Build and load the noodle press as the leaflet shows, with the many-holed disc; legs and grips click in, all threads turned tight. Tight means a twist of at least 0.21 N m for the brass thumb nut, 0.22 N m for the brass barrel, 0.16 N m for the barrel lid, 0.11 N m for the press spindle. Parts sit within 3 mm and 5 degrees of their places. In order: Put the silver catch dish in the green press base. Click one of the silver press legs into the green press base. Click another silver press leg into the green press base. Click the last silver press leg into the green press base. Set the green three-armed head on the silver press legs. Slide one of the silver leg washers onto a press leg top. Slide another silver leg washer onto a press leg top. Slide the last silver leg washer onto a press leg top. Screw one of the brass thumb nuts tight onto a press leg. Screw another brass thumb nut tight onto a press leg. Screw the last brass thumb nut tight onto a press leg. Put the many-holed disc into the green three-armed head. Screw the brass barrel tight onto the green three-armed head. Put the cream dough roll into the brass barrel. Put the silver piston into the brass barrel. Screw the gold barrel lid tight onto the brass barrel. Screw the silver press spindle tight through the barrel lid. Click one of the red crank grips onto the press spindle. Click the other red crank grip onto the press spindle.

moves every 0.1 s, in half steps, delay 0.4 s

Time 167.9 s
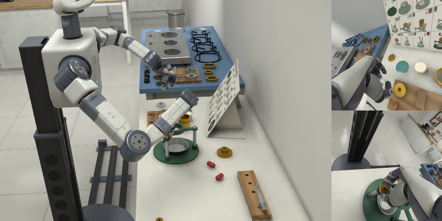C527 R486723622498600500424499565018t514529624i524563625m506561625r490543556l478541551e460689547 L489717728500600500434500425012t517472607i517434608m507456574r490460566l479461559e418654772

hold
Rt502514496m500495498
Rt501507498i499496499m500497499
Rt499500500i500499500m500499500
Rt500498500i500502500m500502500
Rt500496500i500504500m500504500
R509500507t500496500i500505500m500505500
R520498520500502498500
R513496528500500496500t500499500m500505500r500500503l500499501
R487498529
R475498511t501501500r500499503l501498505
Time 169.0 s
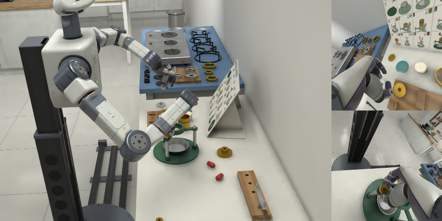C527 R486723622498600500424499565022t514527624i524565625m507562625r490543556l478541551e460689547 L489717728500600500434500425012t517472607i517434608m507456574r490460566l479461559e418654772

R478500478r500498506l501499504
R478500460r500499504
R463502466r500500503l500500502
R473502465t507504500r500500502l500500502
R509500451t507508500
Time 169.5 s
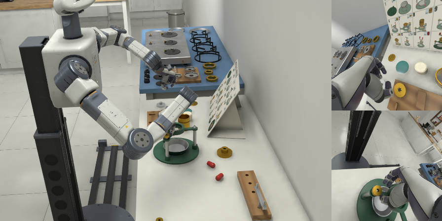C527 R486722627500600500424500564031t514524624i524569625m507569625r490542559l478540553e461690550 L489717728500600500434500425012t517472607i517434608m507456574r490460566l479461559e418654772

R538498466t503505500l500500502
R539500512t500501500r500500502
R540502542t498499500
R551500548m498493498r500499501l501500501
R530500543m498491498
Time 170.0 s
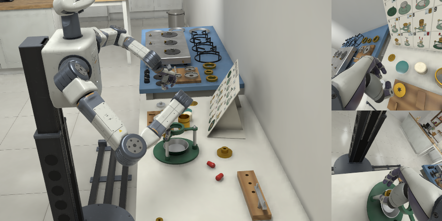C527 R482723618500600500424500565032t515523624i524569625m507569625r490541564l478539557e456689541 L489717728500600500434500425012t517472607i517434608m507456574r490460566l479461559e418654772

R480502542i497490499m499497499
R452502521m501500500
R464500482i500499500
R474498463
R463500468t504501500m500501500
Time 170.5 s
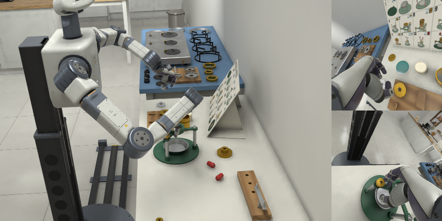C527 R492722624500600500424500565032t515524625i525573626m506569625r490540566l479539559e463688550 L489717729500600500434500425012t517472607i517434608m507456574r490460566l479461559e418654772

R473500465t507504500i500501500
R509500449t507509499
R538500466t503505499
R539502512t500501500
R540502544t498499500
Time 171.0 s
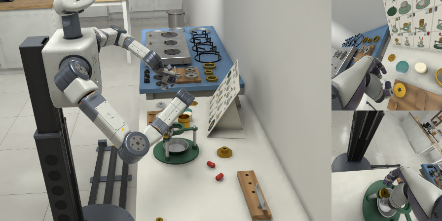C527 R483723621501600500424501565037t510517625i524568625m507569625r490540566l479539559e458690544 L489717728499600500434500425012t517472607i517434608m507456574r490460566l479461559e418654772

R551500548m498493499
R532500544m498492498
R480502542i498491499m499497500
R450502521i499495499m501500500
R462498482i500499499
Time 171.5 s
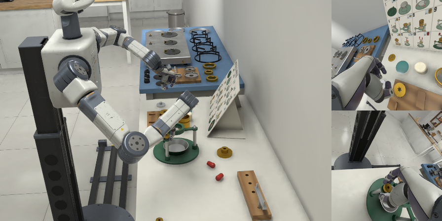C527 R488723619499600500423500564034t516525624i524572626m507576626r490540566l479539559e460689545 L489716728500600500434500425012t517472607i517434608m507456574r490460566l479461559e418654772

R474498463i500501500m500501500
R463500468t504501500i500501500m500501500
R473500467t507505500
R511500451t507509500
R538500464t503505500
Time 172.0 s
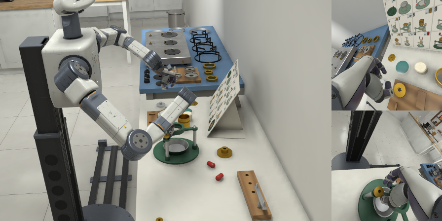C527 R485723625501600500424501565030t511523624i523568625m507569625r490540566l479539559e460690548 L489717728500600500434500425012t517472607i517434608m507456574r490460566l479461559e418654772

R539500512t500501500
R540502544t498499500
R551502548m498492499
R530500541m498491498
R480500542i499491499m499497499
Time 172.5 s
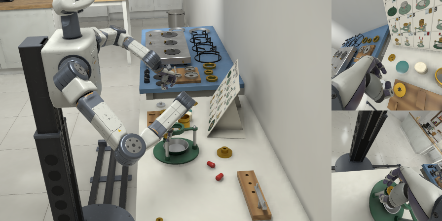C527 R485723615500600500424500565030t517525625i523569625m507572626r490540566l479539559e456689541 L489716728500600500434500425012t517472607i517434608m507456574r490460566l479461559e418654772

R451500523i500495500m500501500
R461500484i500499500
R474500463
R463502466i500501500
R473502465t507504500
